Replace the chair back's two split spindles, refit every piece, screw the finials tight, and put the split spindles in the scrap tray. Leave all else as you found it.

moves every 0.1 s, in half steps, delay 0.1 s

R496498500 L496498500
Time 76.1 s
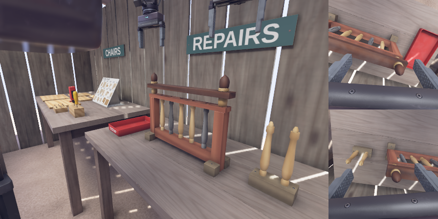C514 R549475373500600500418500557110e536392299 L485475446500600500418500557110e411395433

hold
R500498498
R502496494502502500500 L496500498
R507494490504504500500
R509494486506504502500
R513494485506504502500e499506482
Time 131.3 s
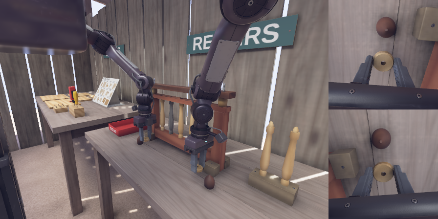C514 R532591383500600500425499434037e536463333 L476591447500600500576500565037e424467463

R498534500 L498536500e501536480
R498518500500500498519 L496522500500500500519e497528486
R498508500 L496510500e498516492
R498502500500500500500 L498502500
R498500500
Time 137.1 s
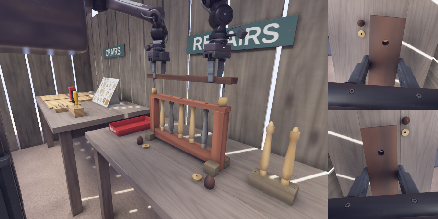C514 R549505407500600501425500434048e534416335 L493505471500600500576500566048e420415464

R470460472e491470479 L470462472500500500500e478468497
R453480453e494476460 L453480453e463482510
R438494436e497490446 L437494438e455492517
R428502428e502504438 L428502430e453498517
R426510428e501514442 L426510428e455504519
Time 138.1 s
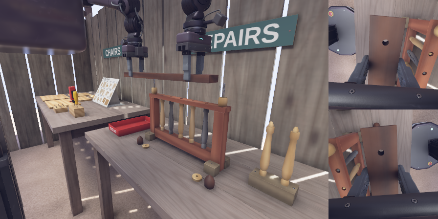C514 R522509380500600500425500434047e534417310 L466509444500600501576500566048e403413471

R476594471e516552503 L476596471e521560513
R478594471e516568501 L476596473e524558507
R478594471e512580495 L476594473e528556504
R478594471e508576494 L476596473e530558500
R478594471e504570494 L476596473
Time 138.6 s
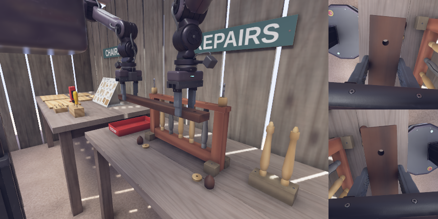C514 R515538371500600500425500434048e538437309 L459538435499600500575500566048e411432474

R478594473 L477596475
R478594473e498560496 L477596475
R477594475e496560502 L477596475e515578491
R478596473 L477596475e496598492
R479596475e492558508 L477596477e493594488
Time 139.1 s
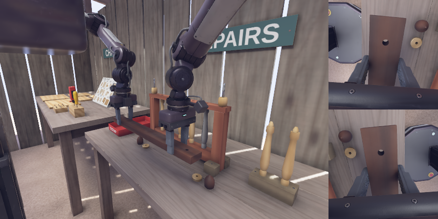C514 R510562364500600500425500434047e538450309 L454562428500600500576500565048e416448472

R481596479e489560509 L479596479e489588483
R487594483e491554524 L485596485e493578478
R492590492e492550536 L492592494e491570475
R498572498 L496572500e487560479
R500550500 L498552502
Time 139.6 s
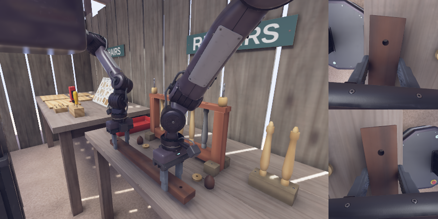C514 R506589359500600500425500434047e536465314 L450589423500600500576500565048e414471467

R500532502 L498532504
R500520500500500500518 L498520504500500500518
R500510500e496510500 L498510502
L498504502
hold
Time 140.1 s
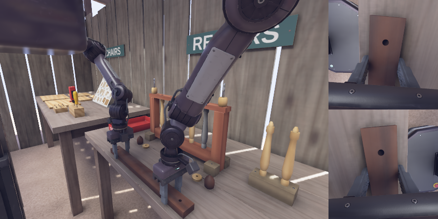C514 R506598359500600500425500434055e534471317 L450598423500600500576500566048e413478464

hold
hold
hold
hold
hold
R498488500 L498486500
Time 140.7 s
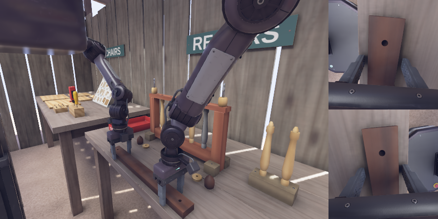C514 R506598359500600500425500434065e534471317 L450599423500600500576500566066e413478464

R498472500 L498470500
R498446500 L500446500
R500424502500500498487 L500426502500500500487
R508410506 L503410512e490448527
R513404511500500500500 L507404520e490440527
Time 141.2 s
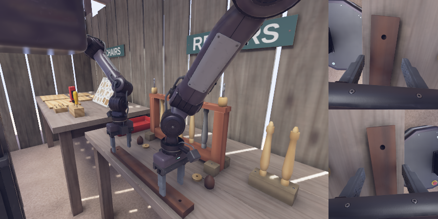C514 R507587359500600500425500434065e535465312 L451587423500600500575500566066e411472468

R519402517 L510402527e487438525
R523402519 L512404531500500500500e483440523
R525402521 L512404533e483440519
R525404521 L512404533
R523404519 L514404533
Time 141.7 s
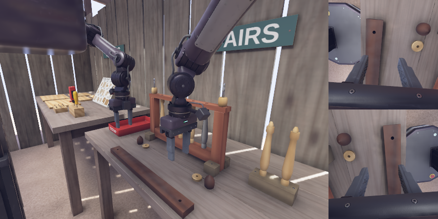C514 R513561364500600501425501434052e536453304 L454561431500600500575500566053e406455475

R523402519e502460500 L514404533
R525402519 L512404533e484442507
R525404519 L512404533e488424501
R523404521e502458508 L514404533e492414496
R523404521e501444514 L514404531e493406488
